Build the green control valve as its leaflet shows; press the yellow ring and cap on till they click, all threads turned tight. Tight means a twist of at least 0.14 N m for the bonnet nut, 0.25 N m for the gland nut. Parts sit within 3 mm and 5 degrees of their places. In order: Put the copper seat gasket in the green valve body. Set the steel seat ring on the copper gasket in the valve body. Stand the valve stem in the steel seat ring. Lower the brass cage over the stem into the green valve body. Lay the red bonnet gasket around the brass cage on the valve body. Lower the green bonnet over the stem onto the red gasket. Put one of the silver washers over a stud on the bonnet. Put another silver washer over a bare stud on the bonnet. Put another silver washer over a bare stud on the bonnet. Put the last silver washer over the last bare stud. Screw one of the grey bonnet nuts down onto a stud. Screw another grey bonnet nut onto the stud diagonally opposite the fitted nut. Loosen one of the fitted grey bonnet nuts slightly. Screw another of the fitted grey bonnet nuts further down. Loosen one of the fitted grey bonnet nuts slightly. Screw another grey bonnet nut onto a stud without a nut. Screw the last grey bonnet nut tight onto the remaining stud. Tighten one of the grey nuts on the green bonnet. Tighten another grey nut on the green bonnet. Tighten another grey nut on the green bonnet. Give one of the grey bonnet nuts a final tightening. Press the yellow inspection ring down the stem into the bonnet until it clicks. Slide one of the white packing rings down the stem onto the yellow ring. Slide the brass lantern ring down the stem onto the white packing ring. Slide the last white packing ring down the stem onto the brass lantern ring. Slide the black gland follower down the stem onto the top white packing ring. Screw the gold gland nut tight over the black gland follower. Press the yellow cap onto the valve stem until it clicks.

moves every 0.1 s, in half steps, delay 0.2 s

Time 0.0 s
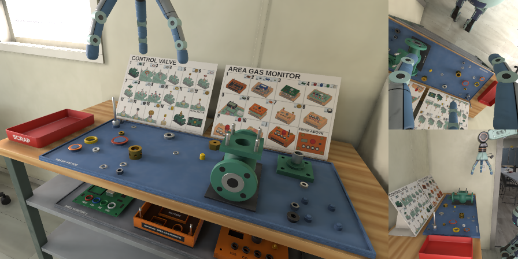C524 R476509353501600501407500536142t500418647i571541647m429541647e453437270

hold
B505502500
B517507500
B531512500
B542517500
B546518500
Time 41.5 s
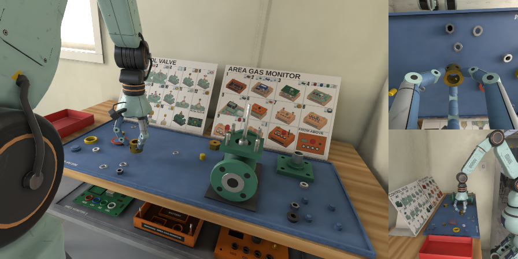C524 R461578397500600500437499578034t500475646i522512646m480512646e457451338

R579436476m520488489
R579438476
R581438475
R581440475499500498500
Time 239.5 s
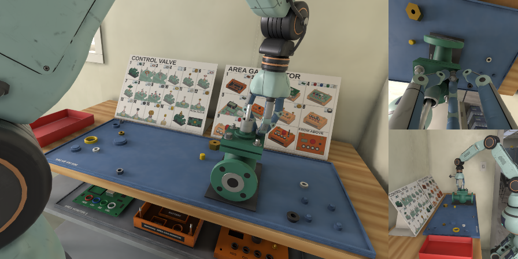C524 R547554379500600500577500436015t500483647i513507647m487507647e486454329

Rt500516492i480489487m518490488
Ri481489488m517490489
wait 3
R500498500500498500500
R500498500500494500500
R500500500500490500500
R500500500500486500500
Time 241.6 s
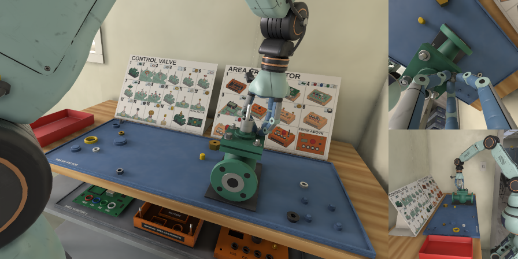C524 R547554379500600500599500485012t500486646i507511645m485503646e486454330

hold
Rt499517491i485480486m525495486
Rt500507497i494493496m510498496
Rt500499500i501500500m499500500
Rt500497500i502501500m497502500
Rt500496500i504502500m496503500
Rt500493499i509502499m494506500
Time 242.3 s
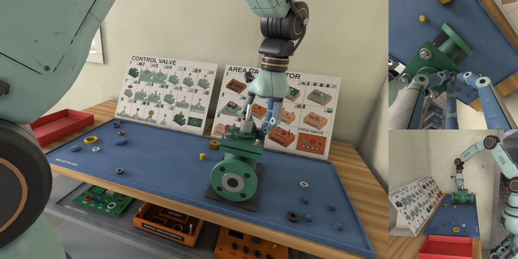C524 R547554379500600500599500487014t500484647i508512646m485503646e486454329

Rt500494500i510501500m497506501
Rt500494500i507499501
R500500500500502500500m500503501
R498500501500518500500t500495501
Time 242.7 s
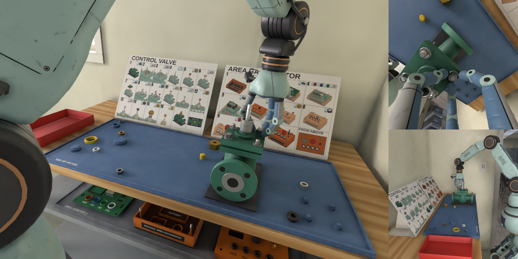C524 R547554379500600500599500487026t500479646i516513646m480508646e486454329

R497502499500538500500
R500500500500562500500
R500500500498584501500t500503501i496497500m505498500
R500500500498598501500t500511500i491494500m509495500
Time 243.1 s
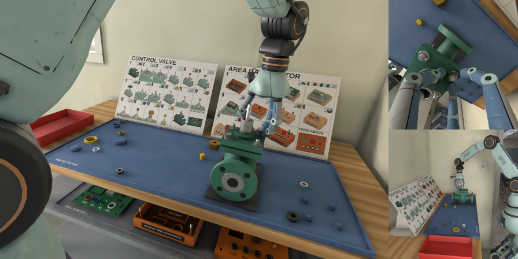C524 R547554379500600501596500473032t500474646i520512647m480511647e486454329

R500500500499600498500t500512500i495497500m505497500
R500500500499574498500t500506499i495497499m505497499
R500500500500536500500t500503500i499499500m501499500
R500500500500486500500t500504498i493496497m506496497
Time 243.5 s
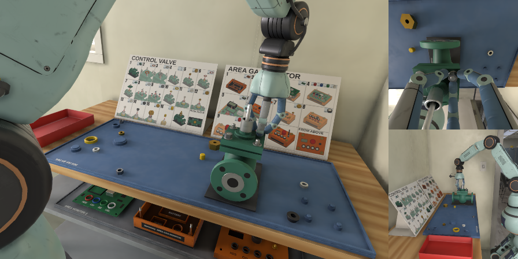C524 R547554379500600500556500417017t500483647i514508647m486508647e486454329

R500500500500440500500t500509496i488494494m511492494
R500500500500412500500t500512494i484492491m515490491
R500500500500402500500m514492492
R500498500500402500500t500510495i488491492
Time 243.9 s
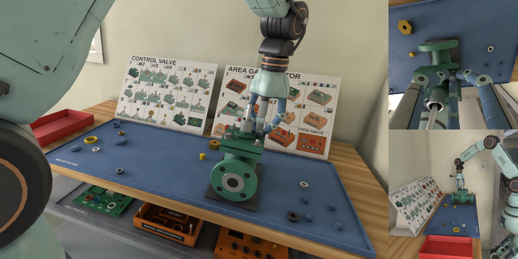C524 R547554379500600500562500421014t500484647i513508647m487507647e486454330

R500498500500414500500t500508496i492491494m512497494
R500498500500442500500t500503498i498495498m506500498
Rt500499500i503498501m500503500
R502498499500514500500t500497500i505499501m498504501
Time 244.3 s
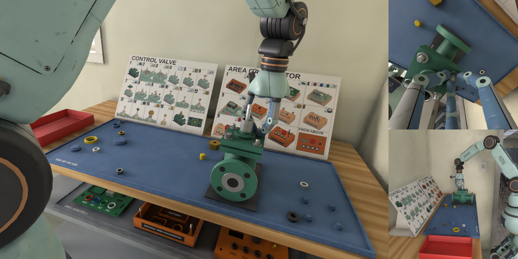C524 R547554379500600500598500480013t500485646i508511646m486502646e486454330

R500500500500544500500t500496500i506500500m496505500
R500500500500570500500t500493500i510501500m493507500
R500500500500588500500t500504500i499495500m505501500
R500500500500598500500t500505500i498496500m505500500
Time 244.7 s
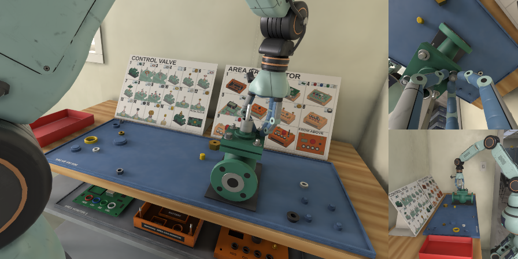C524 R547554379500600500597500474019t500481646i512511646m484505647e486454330

R500500500500600500500m505499500
R500500500500572500500t500505500i496498500m504498500
R500500500500538500500t500503499i497498499m503498499
R500500500500486500500t500507496i491496495m508494495
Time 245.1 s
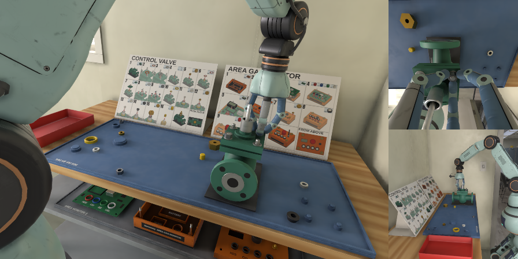C524 R547554379500600500557500418016t500483647i514508647m486508647e486454330

R500500500500440500500t500510494i487494492m511491492
R500500500500412500500i487494492m512491492
R500500500500400500500t500510496i487493493
R500498500502404499500t500509496i489492494m513494493
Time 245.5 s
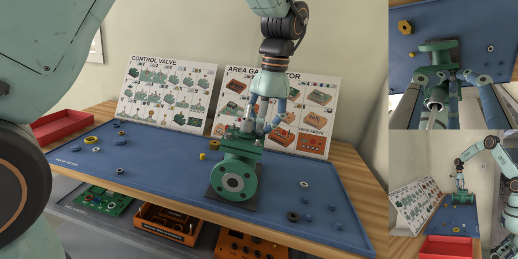C524 R547554379500600500561500421013t500484646i512507646m488507646e486454330

R500498500502414499500t500507497i493492495m511497495
R499498498500440500500t500503498i499496498m505500498
Rt500499499i503498500m500503500
R503498501500514500500t500497499i505499500m498504500
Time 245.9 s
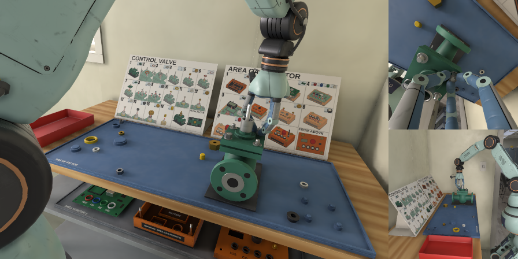C524 R547554379500600500598500480013t500485646i508511645m486502645e486454329

R501498502500544500500t500496500i506500500m496505500
R500500500500572500500t500495501i508501501m494507501
R500500500500588500500t500502501i500496501m503502501
R500500500500596500500i499496501m504501501
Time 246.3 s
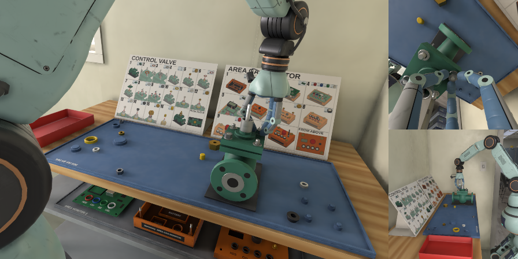C524 R547554379500600500597500475019t500481646i513511645m484505645e486454329

R500500500498600501500t500505500i497497500
R500500500498574501500t500505500i496497500m505498500
R500500500500536500500t500501499i499499499m502499499
R500500500500486500500t500505497i494497496m506495496
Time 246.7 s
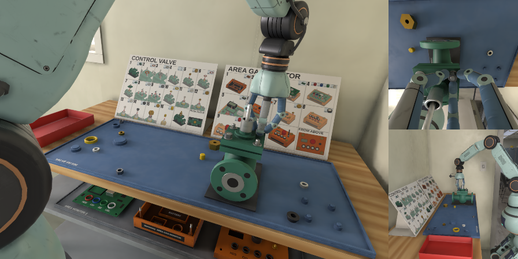C524 R547554379500600500564500423018t500482647i514508647m485508647e486454330

R500502500500440500500t500509495i488494493m511492493
R500500500502412499500t500511495i486493493m512491493
R500498500502400499500i488493494m512493493
R500498500500404500500i490492494m513495493
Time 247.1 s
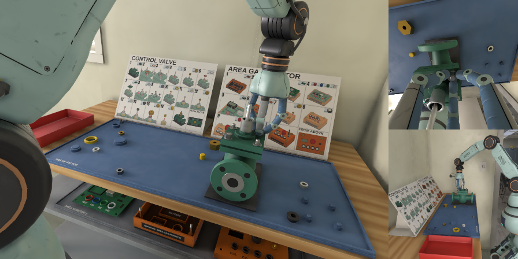C524 R547554379500600500554500416015t500483646i513507646m487508646e487454330

R500498500500412500500t500507497i493492495m511498495
R499498498500442500500t500503499i499496499m505500499
R501498497500476500500t500499500i503498500m500503500
R502500499500512500500t500497499i504499500m498504500
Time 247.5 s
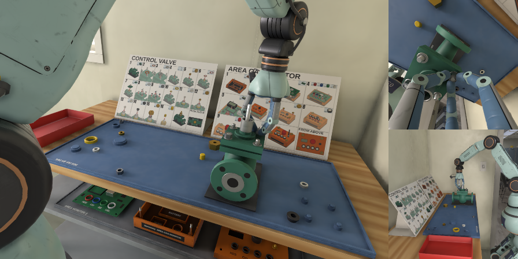C524 R547554379500600500598500480013t500485646i508511645m486502645e486454330

R501500502500538500500t500496499i506500500m496505500
R501500502500558500500t500495500i508501501m494506501
R500500500500568500500i507501501m496505501
R499500498500546500500
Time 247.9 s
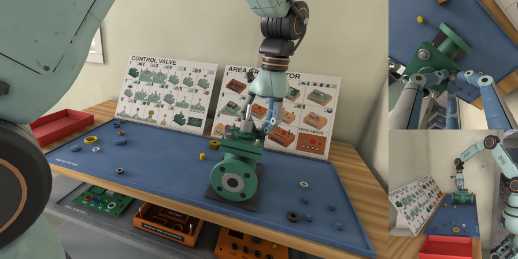C524 R547554379500600500597500477019t500481645i512511645m484506645e486454329

hold
R500500500500502500500i501500500m499501500
hold
R500500500500502500500t500504500i497497500m504499500
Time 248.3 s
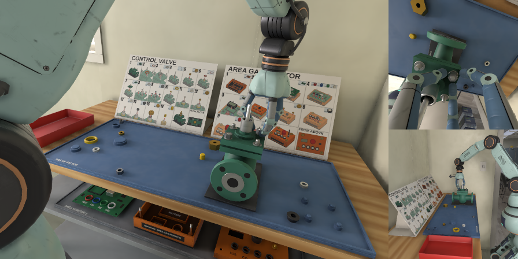C524 R547554379500600500584500446029t500477646i519512646m481510646e486454329

R498500501500508500500
R499500503500516500500t500504500i496497500m504498500
R501500502500514500500t500504500i496498500m504498500
Rt500504500i496498500m504498500
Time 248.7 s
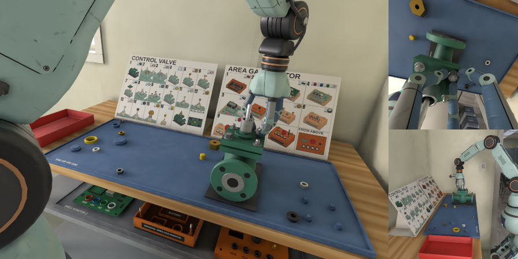C524 R547554379500600500582500442023t500481646i517510646m483510646e486454329

Rt500504500i496498500m504498500
R500500500500498500500t500504500i496498500m504498500
R500500500500494500500t500499500i496497500m499500500
R500500500500488500500t500506497i491495495m509495495
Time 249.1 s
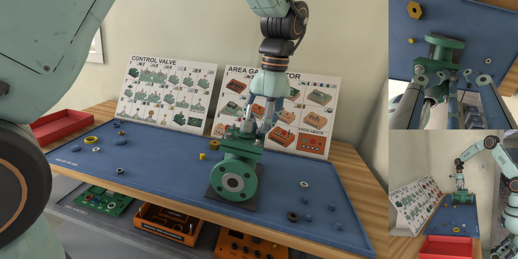C524 R547554379500600500579500439015t500484647i513507647m487508647e486454330

R500502500500478500500t500515492i482490488m519489488
R500502500500468500500t500517491i481489486m521488486
R499500498500460500500t500514493i484489489m519490489
R499498498500458500500
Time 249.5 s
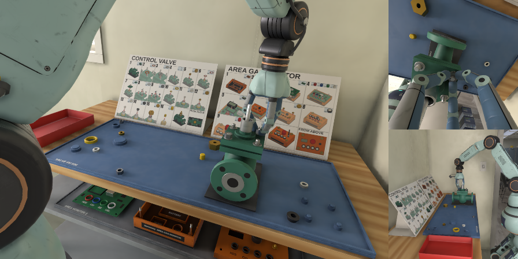C524 R547554379500600500587500450011t500486646i510507646m487506646e486454330

R499498498500460500500t500516491i483486487m523491486
R499500498500466500500t500518490i482484485m526491484
R499500498500480500500t500520489i480481483m529491482
R499498498500492500500i481480483
